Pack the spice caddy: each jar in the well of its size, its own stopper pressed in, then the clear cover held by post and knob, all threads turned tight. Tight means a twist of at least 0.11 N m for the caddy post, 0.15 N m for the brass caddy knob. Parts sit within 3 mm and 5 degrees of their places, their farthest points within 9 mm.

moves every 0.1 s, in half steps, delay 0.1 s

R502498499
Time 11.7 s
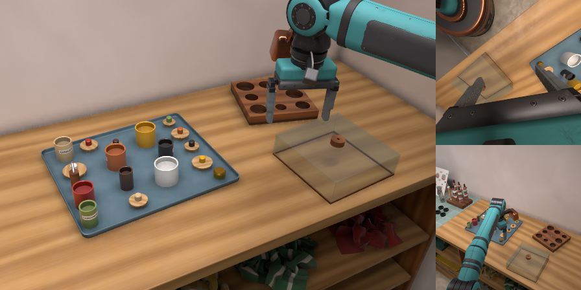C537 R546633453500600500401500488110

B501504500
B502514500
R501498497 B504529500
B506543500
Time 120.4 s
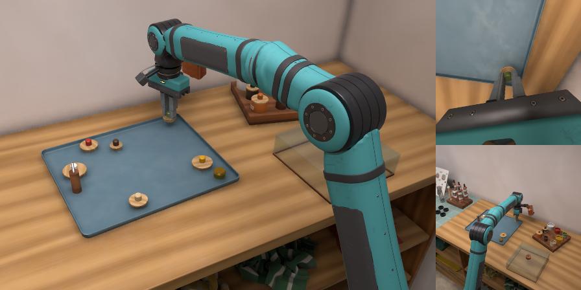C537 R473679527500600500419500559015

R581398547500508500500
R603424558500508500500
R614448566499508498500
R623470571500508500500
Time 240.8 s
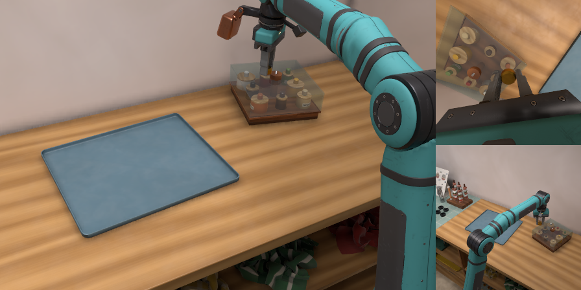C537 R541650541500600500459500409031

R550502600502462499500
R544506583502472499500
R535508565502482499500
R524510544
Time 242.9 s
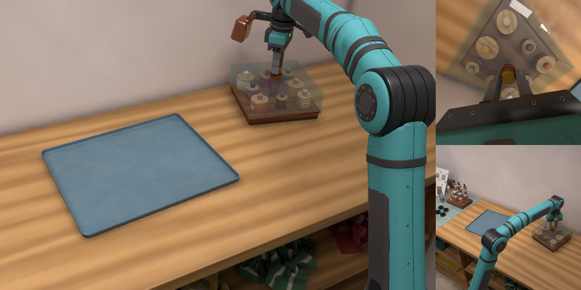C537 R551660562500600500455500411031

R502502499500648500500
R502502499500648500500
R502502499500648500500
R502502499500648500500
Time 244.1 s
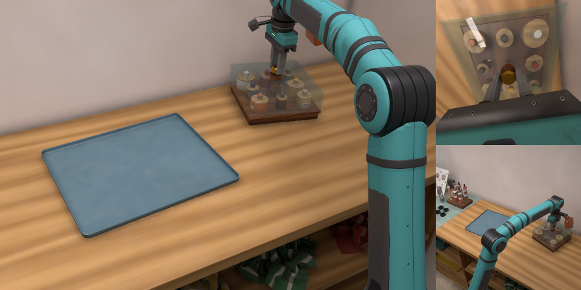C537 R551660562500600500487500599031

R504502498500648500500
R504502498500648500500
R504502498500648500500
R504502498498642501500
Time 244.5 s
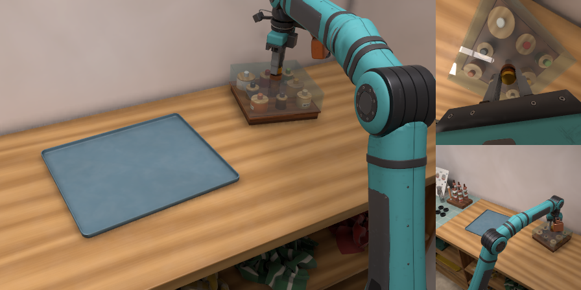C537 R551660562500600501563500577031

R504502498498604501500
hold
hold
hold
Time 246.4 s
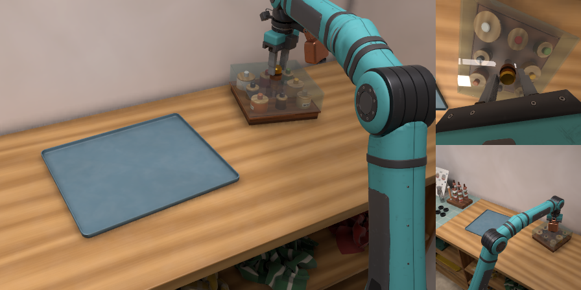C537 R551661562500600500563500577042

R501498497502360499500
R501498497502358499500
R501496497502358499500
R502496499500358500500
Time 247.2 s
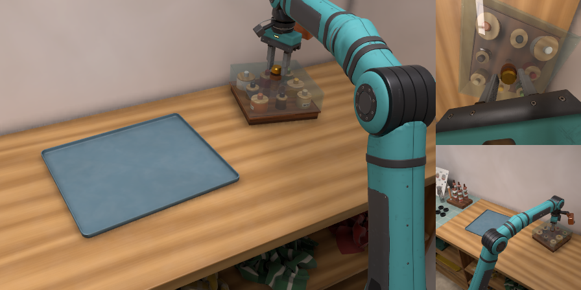C537 R551661562500600499423501564042

R501498497501358502500
R501498497500358500500
R501498497500360500500
R502496499500360500500
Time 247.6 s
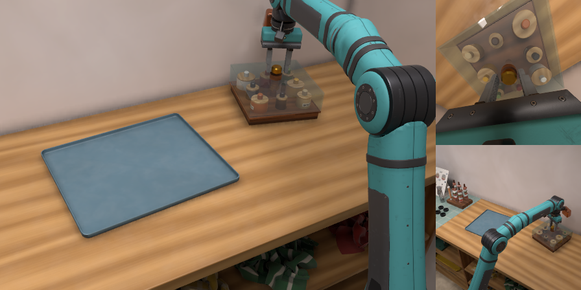C537 R551661562500600500401500490042

R502496499501360502500
R502496499501358502500
R501498497501358502500
R501498497500358500500
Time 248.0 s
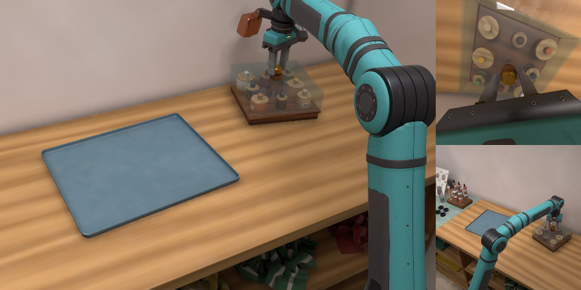C537 R551661562500600500437500423042

R499498498500358500500
R500498500500360500500
R502498499500360500500
R502498499500360500500
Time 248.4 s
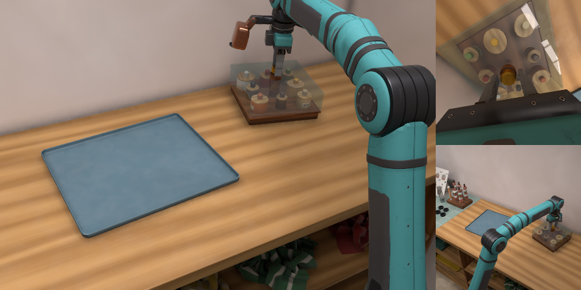C537 R551661562500600500510500401042

R501496497499358498500
R501496497499358498500
R501496497499358498500
R501498497500360500500
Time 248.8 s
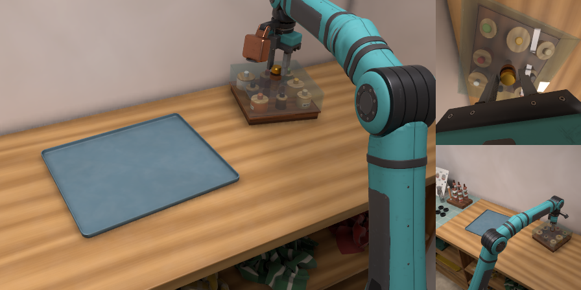C537 R551661562500600500583500445042

R502498499500382500500
R502498499500424500500
hold
hold
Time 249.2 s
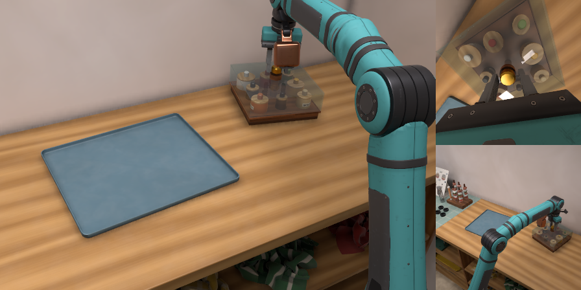C537 R551661562500600500600500502042

R501496497500498500460
R501496497500500500460
R501498497500500500460
hold
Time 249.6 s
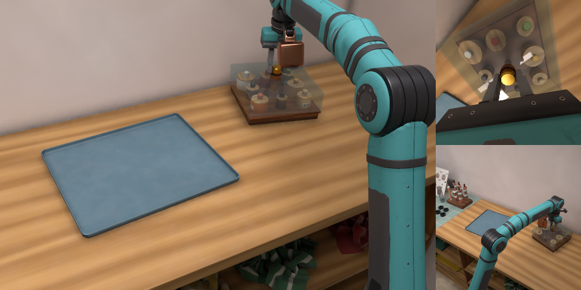C537 R551661562500600500600500505031

R502498499500524500500
R502498499500566500500
R502498499500606500500
R504498498500630500500
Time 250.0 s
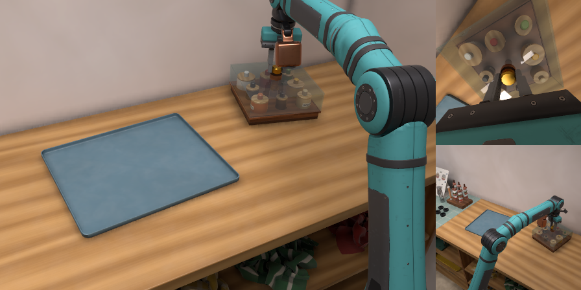C537 R551661562500600500599500487030

R504498498500640500500
R504498498500642500500
R504498498500644500500
R502498499500642500500
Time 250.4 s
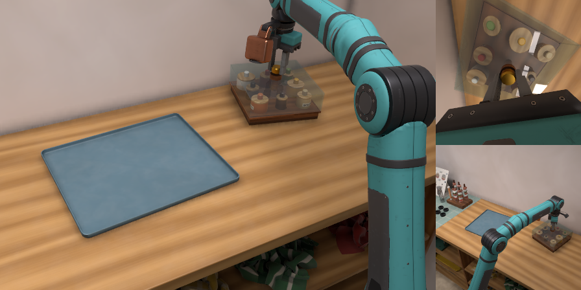C537 R551661562500600500570500429030

R502498499500642500500
R502496499500642500500
R504496498500644500500
R504496498500644500500
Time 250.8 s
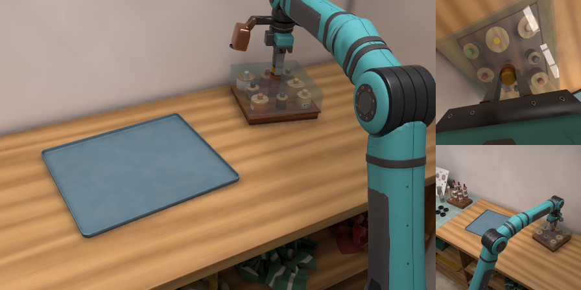C537 R551661562500600500489500401030

R504496498500642500500
R504496498500642500500
R502496499502642499500
R502496499502642499500
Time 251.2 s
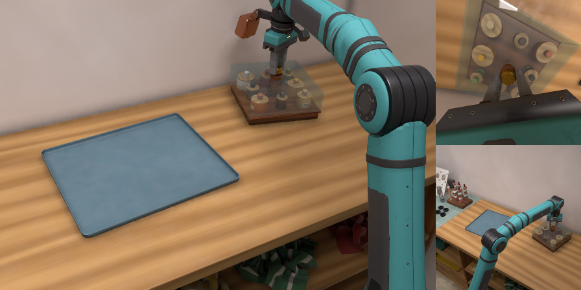C537 R551661562500600500428500430030

R502496499500642500500
R504496498500642500500
R504496498500642500500
R504496498502642499500
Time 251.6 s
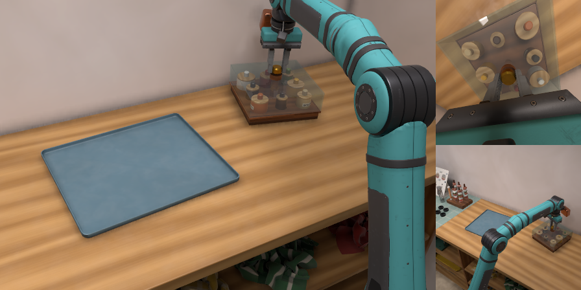C537 R551661562500600500401500512030

R504496498500642500500
R502496499500640500500
R502496499500640500500
R504496498500640500500
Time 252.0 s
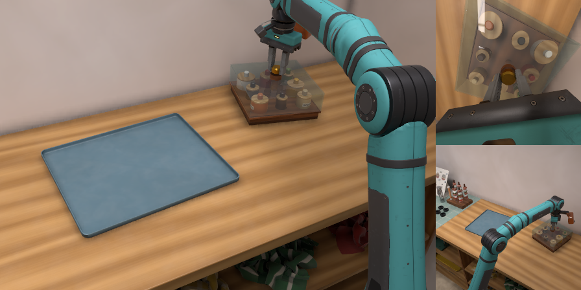C537 R551661562500600500438500579030

R504496498500642500500
R504496498500642500500
R504496498499642498500
R504496498499642498500
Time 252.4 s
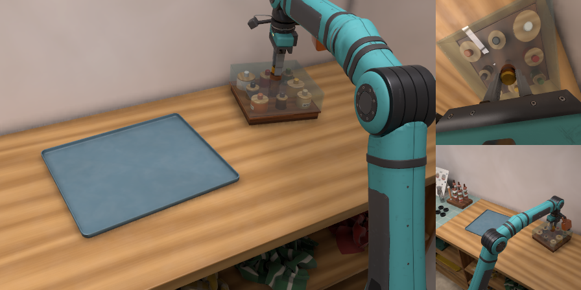C537 R551661562499600500502500600030

R504496498500642500500
R504496498500640500500
R504496498500618500500
R504496498500576500500
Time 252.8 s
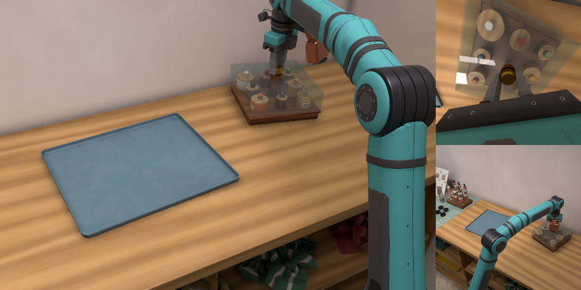C537 R551661562500600500573500569030

hold
hold
hold
hold
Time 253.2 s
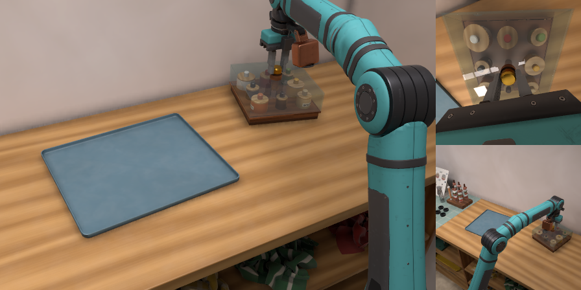C537 R551661562500600500591500541030

R504496498500500500512
hold
hold
hold
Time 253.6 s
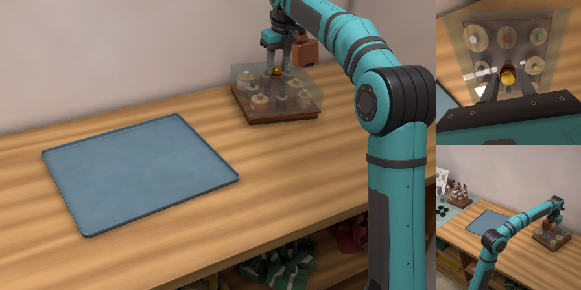C537 R551661562500600500591500541042

R499498498500492500500
R499498498500456500500
R499496498500412500500
R501496497500378500500
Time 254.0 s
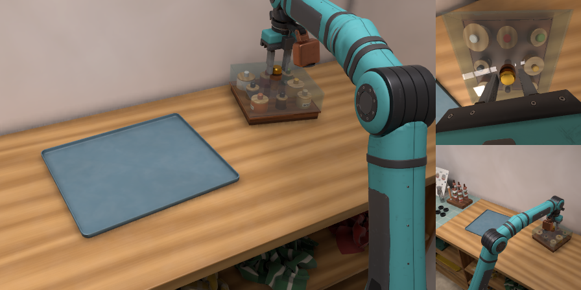C537 R551661562500600500589500546042

R501496497500364500500
R501498497500360500500
R502498499502360499500
R502498499502360499500
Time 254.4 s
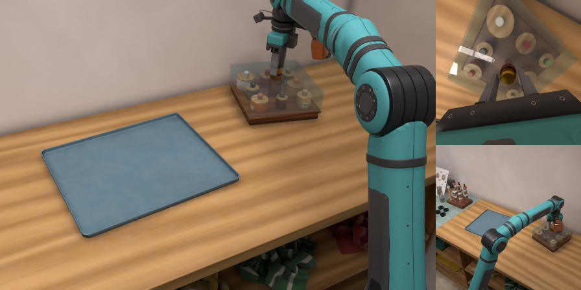C537 R551661562500600499538501592042

R501498497502360499500
R501496497500358500500
R501498497500358500500
R502496499500358500500
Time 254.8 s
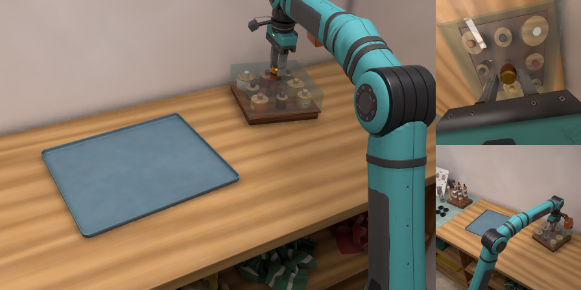C537 R551661562500600500453500588042

R501498497501360502500
R501496497501360502500
R501498497501360502500
R502498499500358500500
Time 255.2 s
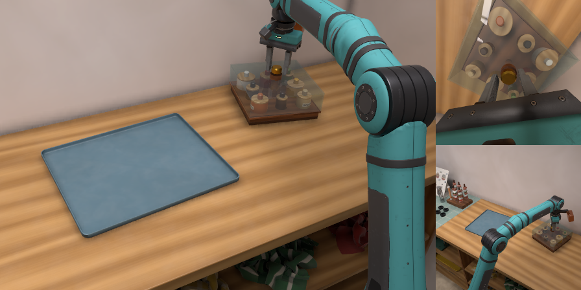C537 R551661562500600500404500529042

R502498499500358500500
R502498499500358500500
R501496497501358502500
R501496497501360502500
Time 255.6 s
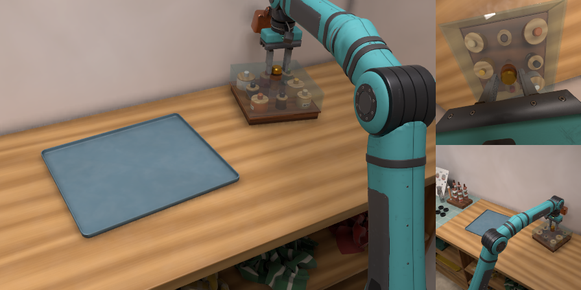C537 R551661562500600500408500462042

R501496497500360500500
R501498497500360500500
R502498499500358500500
R502498499500358500500
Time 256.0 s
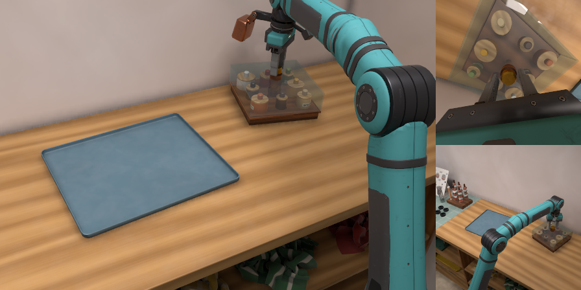C537 R551661562500600500462500408042

R502496499500358500500
R501496497500360500500
R501496497500360500500
R501498497499360498500
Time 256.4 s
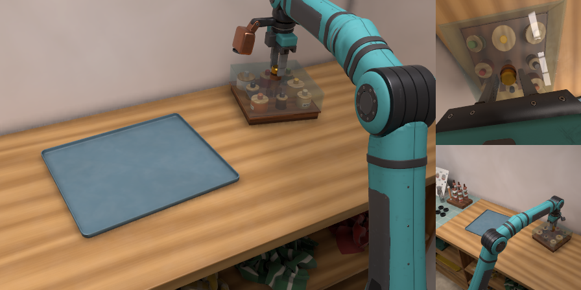C537 R551661562500600501547501412042

R502498499499358498500
R500498500499358498500
R500498500500366500500
R501498497500402500500
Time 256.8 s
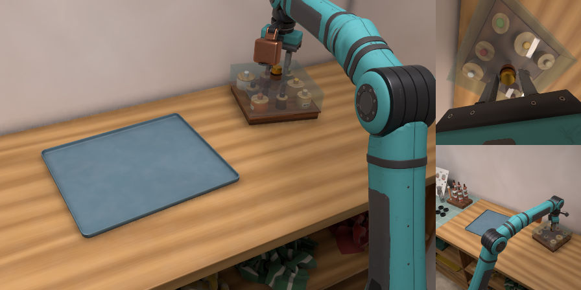C537 R551661562500600500593500462042

hold
hold
R501496497500496500460
R499496498500500500460
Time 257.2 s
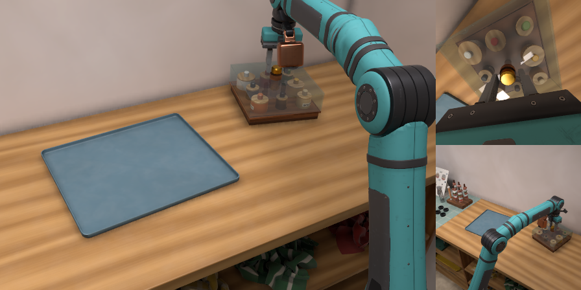C537 R551661562500600500600500504042

R501496497500500500460
R502498499500500500490
R502498499500506500490
R502498499500544500490
